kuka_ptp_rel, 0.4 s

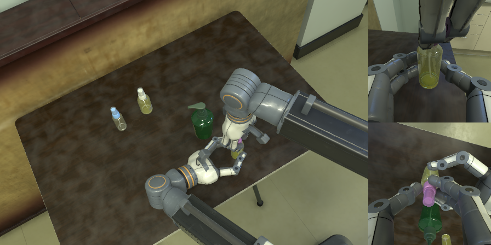R joints -28 92 183 -2 -94 -79, 583 101 142, 0 -4 -100, -28 96 -4, 13, tips 0 -20 145, 12 6 147, -12 15 147. L joints 18 68 173 73 -100 -25, 584 106 88, 5 -98 -21, -100 -5 1, 26, tips 0 21 145, 12 -22 146, -12 -22 146. Torso joints 601. Camera 268 363 983, 46 -17 -87, -50 -86 -9

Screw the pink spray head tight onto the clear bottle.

R: PTP_REL {A1 -0.25, A2 0.03, A3 -0.3, A4 -0.40, A5 -0.07, A6 46.88}
R: GRIP(0.0)
R: SET_thumb({thumb_x 0.0, thumb_y 17.0, thumb_z -7.3})
R: SET_index({index_x 0.0, index_y -8.5, index_z -6.6})
R: SET_middle({middle_x 0.0, middle_y -14.7, middle_z -5.4})
L: GRIP(11.2)
